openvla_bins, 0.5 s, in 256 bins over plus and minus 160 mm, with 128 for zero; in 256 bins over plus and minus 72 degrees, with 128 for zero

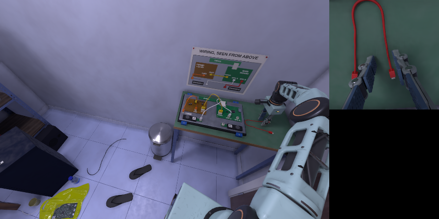R 634 69 856, 18 62 76, 5 -78 62, 34. Base. Camera 739, 0 -63 -78

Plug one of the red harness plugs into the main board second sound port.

129 125 105 119 153 128 63 128 128 128
